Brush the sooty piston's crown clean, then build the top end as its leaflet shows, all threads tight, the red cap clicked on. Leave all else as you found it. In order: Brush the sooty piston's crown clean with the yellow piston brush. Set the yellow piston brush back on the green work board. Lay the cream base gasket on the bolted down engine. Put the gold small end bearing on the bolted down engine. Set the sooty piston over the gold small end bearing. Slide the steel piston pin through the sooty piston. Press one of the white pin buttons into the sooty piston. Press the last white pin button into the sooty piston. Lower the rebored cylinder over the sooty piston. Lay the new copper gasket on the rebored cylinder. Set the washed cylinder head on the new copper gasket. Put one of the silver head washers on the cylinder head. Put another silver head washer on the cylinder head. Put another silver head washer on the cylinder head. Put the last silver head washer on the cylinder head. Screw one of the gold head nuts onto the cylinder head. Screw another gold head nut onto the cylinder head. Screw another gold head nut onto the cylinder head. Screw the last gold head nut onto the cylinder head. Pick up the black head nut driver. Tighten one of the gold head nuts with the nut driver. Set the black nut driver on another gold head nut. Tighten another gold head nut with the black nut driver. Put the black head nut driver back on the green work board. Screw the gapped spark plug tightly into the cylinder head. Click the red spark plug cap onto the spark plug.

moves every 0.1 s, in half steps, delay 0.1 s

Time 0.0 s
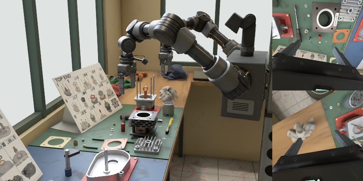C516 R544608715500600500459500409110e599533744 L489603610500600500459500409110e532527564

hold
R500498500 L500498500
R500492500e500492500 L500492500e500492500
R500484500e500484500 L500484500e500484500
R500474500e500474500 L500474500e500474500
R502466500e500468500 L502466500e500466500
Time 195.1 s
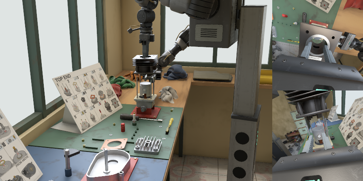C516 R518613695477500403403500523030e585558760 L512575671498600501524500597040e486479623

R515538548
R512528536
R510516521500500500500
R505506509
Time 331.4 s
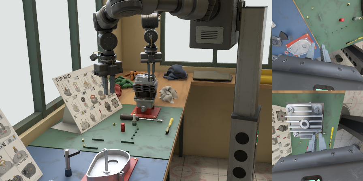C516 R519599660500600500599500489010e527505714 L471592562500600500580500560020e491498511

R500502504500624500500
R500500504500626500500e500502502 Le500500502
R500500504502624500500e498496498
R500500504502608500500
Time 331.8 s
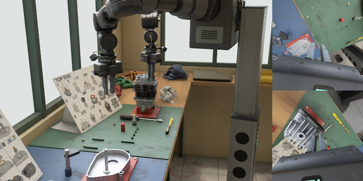C516 R519599660500600500553500415010e527505714 L471592562500600500580500560020e491497512

R500500504500566500500
R500500504500526500500
hold
hold
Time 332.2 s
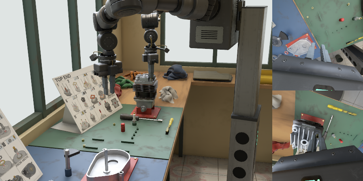C516 R519599660500600500526499403010e527506715 L471592562500600500580500560020e491497512

R500500502500500500500
hold
hold
hold
R500500500500500500500
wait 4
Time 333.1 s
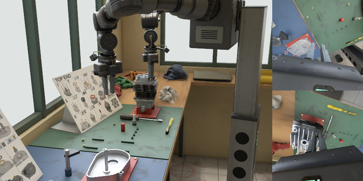C516 R519599660500600499525499403010e527506715 L471592562500600500580500560020e491497512

R500500500500500500506
hold
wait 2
R500500502502478500500
R502500502502434500500
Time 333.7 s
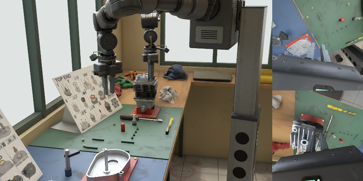C516 R519599660500600499525499403016e527506715 L471592562500600500580500560020e491497512

R500500502500392500500
R502500502500374500500e498476496
R500500502500372500500
R500500500500370500500e497470488
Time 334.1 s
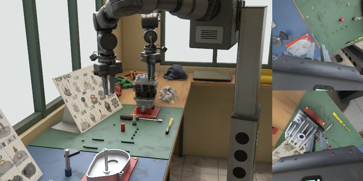C516 R519599660500600500580500440016e527502713 L471592562500600500580500560020e491497511

R500500500500372500500
R500500500498370500500
R502500500498370500500e500472486
R500498502500370500500
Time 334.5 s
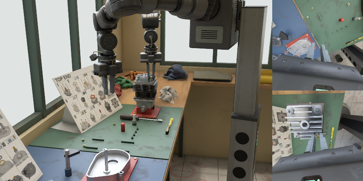C516 R519600660500600500598500519016e527497711 L471592562500600500580500560020e491497512

R500498500500372500500
R500500500500370500500
R502500500500370500500e500476482
R500500500498370500500
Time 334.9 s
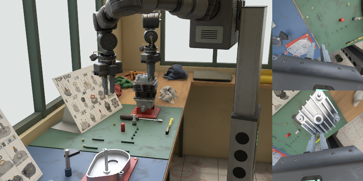C516 R519599660500600500552500586016e527492708 L471592562500600500580500560020e491497512

R500498500498372500500e500494496
R500500500498372500500
R502500502500370500500e500506502
R500500502500370500500
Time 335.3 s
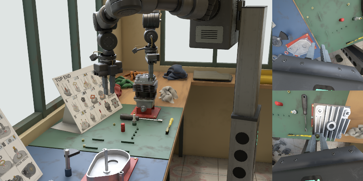C516 R519599660500600500482500598016e527491707 L471592562500600500580500560020e491497512

R500500500500370500500e500500500
R500498500500370500500e500506502
R502500500500392500500
R502500500500434500500
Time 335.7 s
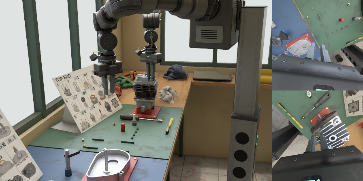C516 R519599660500600500410500543016e527491707 L471592562500600500580500560020e491497512

hold
R500500500
R500500500500502500493
hold
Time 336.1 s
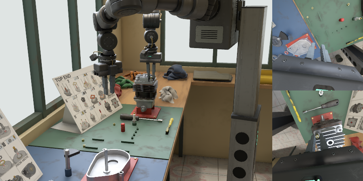C516 R519599660500600500403500525016e527491707 L471592562500600500580500560020e491497512

hold
hold
R498500502500520500500
R498500502500562500500
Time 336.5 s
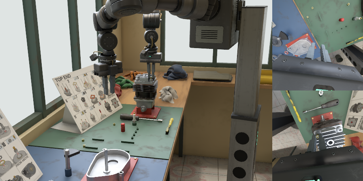C516 R519599660500600500404500526010e527491707 L471592562500600500580500560020e491497512

R498500502500602502500
R498500502500622502500
R498500502500626502500e500522514
R498500502500628500500
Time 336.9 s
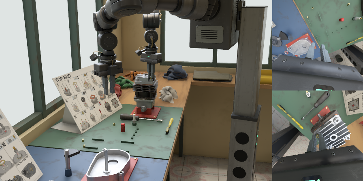C516 R519599660500600500430500571010e527495709 L471592562500600500580500560020e491497512

R498500502500628500500
R498500502500628500500
R498500502502626500500
R498500504502626500500e501518510
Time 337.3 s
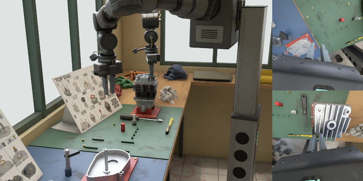C516 R519599660501600500504500600010e527499712 L471592562500600500580500560020e491497512

R498500504502626500500
R498500504502628502500
R498500504502628502500
R498500504500626502500e500502502 Le500498500
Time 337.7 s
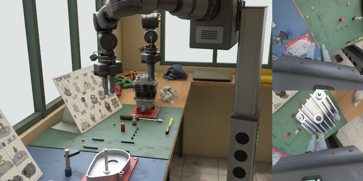C516 R519599660500600500582500558010e527505714 L471592562500600500580500560020e491497512

R498500504500626500500
R500500504500626500500e500498502
R500500504500606500500e500500500 Le500498500
R500500504500562500500
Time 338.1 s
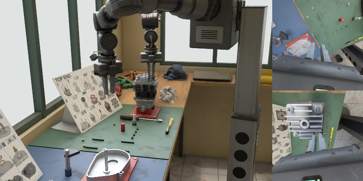C516 R519599660500600500598500480010e527505715 L471592562500600500580500560020e491497512

hold
hold
hold
R500500504502500500508
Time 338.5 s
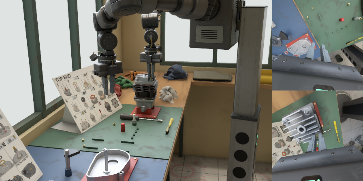C516 R519599660500600499593500463010e527505715 L471592562500600500580500560020e491497512

hold
hold
hold
hold
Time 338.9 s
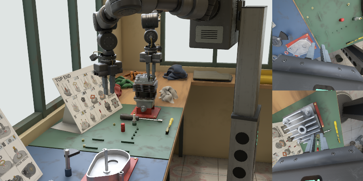C516 R519599660500600500593500463018e527505714 L471592563500600500580500560020e491497512

hold
R500490500 L501504506500496500500
R502482504 L500510514500490500500
R503476525 L500522530500478500500
R506478553 L499532546500466500500e467520542
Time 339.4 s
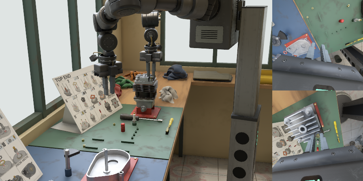C516 R519597661500600500593500463018e528503716 L471594565500600500576500565020e489497514

R510480586 L499544564500454500500e457530557
R513486610 L501554581500444500500e451538571
R516490623 L500562589500436500500
R517490627 L501564593500432500500
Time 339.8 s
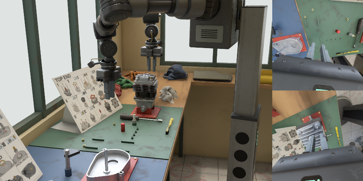C516 R521594677500600500593500463018e532500728 L471602576501600500555500584020e482501523

R517488627e568478607 L499564595500430502500
R518488625500500498500e573478599 L501566593500430502500
R516488623e576480591 L499566593502432502500
R518488625e582486588 L499568593502432500500
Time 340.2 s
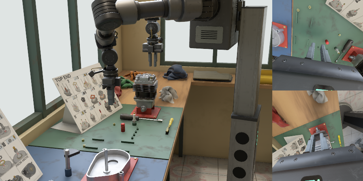C516 R524592700500600500593500463018e544496748 L471615593500600499512501599020e474510541

R518490625e583486578 L499566593502432500500
R517490627 L501566593500430500500
R516488625 L499564591500432502500
R514488618 L500560587500436502500
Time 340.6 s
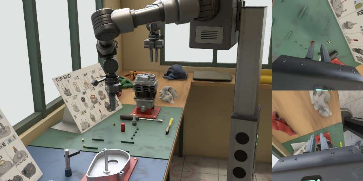C516 R526590724500600500593500463018e560494763 L470627611501600500468500595020e471522559

R514490604 L500554572500446502500
R510492586 L501542559502456500500
R507494559 L500530538502470500500
R506496537 L499518524502480500500
